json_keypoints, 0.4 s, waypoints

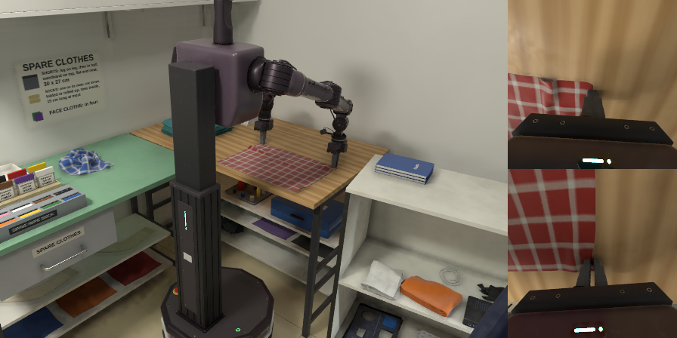R 587 -223 814, -7 0 -100, 100 0 -7, 7. L 595 213 813, -7 0 -100, 100 0 -7, 0. Base. Camera -1088 -1038 1661, 71 55 -43, 62 -78 2
{"right": {"points": [595.4, -223.0, 933.7, 573.7, -222.6, 814.9, 600.2, -222.5, 813.1]}, "left": {"points": [603.2, 213.2, 933.2, 605.2, 213.0, 812.8, 585.2, 213.0, 814.1]}, "base": [0.0, 0.0, 0.000]}

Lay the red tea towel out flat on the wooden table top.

{"right": {"points": [594.5, -222.9, 936.3, 553.6, -223.1, 819.0, 618.2, -222.8, 814.3]}, "left": {"points": [602.5, 213.9, 936.5, 611.2, 213.8, 815.6, 577.3, 213.7, 818.0]}, "base": [0.1, 0.0, 0.000]}
